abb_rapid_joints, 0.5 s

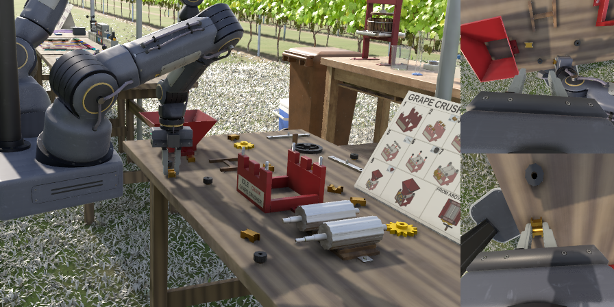R joints -3 72 33 97 -72 54 16, 422 27 17, 0 0 -100, 91 -42 0, 20. L joints -20 38 -1 78 -19 72 -3, 523 91 273, 0 0 -100, -50 -87 0, 44. Torso joints 589. Base. Camera -449 -1303 519, 61 75 -27, 78 -62 4
T_ROB_R: MoveAbsJ [-3.3,71.5,32.6,96.5,-71.8,53.6,15.7], vmax, fine, tool0;
T_ROB_R: g_MoveTo 20.3;
T_ROB_L: MoveAbsJ [-20.5,38.2,-1.2,77.8,-19.2,72.0,-3.2], vmax, fine, tool0;
T_ROB_L: g_MoveTo 44.4;
Set_torso [588.8];
Set_base [0.0,0.0,0.0];

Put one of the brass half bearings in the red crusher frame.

T_ROB_R: MoveAbsJ [-0.9,62.4,39.3,102.8,-67.2,59.0,6.7], vmax, fine, tool0;
T_ROB_R: g_MoveTo 0.5;
T_ROB_L: MoveAbsJ [-20.5,38.2,-1.2,77.9,-19.2,71.9,-3.2], vmax, fine, tool0;
